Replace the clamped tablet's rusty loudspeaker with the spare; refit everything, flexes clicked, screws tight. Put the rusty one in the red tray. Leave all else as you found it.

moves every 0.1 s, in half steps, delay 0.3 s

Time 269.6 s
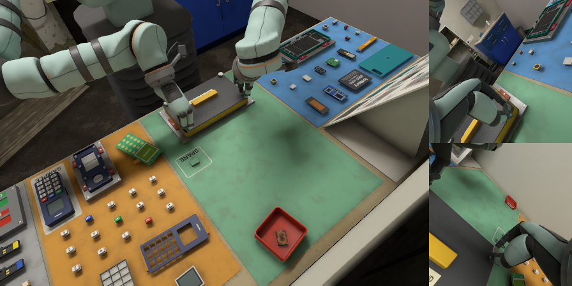C553 R473615348500600500563500423007t514526605i513554605m505538553e387566341 L509615374500600500549500413006t514474604i513448605m505463553e527551420

R500494502502392500500m500498506 L500496504498394500500t499502500i500497500m500502504
R502494500502398498500t499498500m500499506 L500496502498398502500m500500506e555498576
R502494500500398498500i500497500m500500504 L500496502498396502500
R500496504500394500500i501495499m500500502 L500496504500394500500m500499503
R498496506502394498500m500500502 L500494502500396500500m500500502
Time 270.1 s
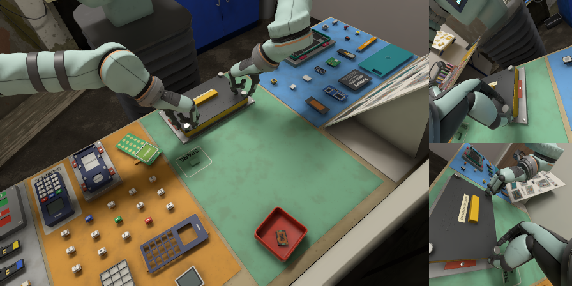C553 R473615348499600500599501512014t513522604i512561606m505536559e380552336 L509614373501600500600499494013t513479604i513442605m505464558e543551438

R498496506502400498500 L500496502498402500500
R498498502500406500500 L498496502498406500500m500500501
R498498502500412500500i500501500 L496496502498414500500
R498498502500416500500 L494496502498420502500e503522520
R498498504498414502500 L496496502498416500500e497570524
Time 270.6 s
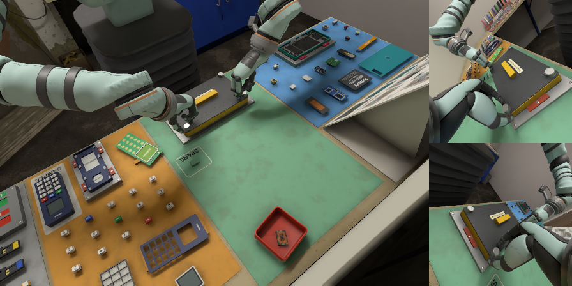C553 R473615348500600500548500588012t513521604i513556605m505536562e394555338 L510614373501600501562498579013t513479604i513442605m505464562e552543452

R500496504498404502500 L502498502498402498500
R498496502498394500500t500502500i500498501 L502498500498392498500i500501500
R498498500498390500500t500504499i500498500m500500499 L500496500498388498500t500495499i500506499m500500499
R498498500496398502500t500501500i500500501m500501500 L498498500498396498500t500497500i500504500m500500501
R496498500496418502500t500504500i500495500 L498498500500416498500t500496500i500505500m500500501
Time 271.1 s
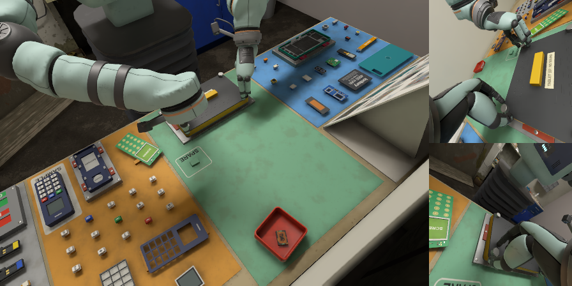C553 R473615348501600501462500593013t513521604i513557605m505536562e416554344 L509615374500600501480499598013t513479604i513442605m505464562e550555454

R496496500498442500500 L498496500500442496500i500504501
Rt500504500i500493499 Lt500497500i500505500
R498498502498508500500t500504500i501495500 L498498502502508498500t500497501i500501500
R498498502498538500500t500502499i500497499 L498498502502536500500t500497500
R498498502498562500500t501506498i501493498m500500498 L498498502500562500500t500496500e525478537
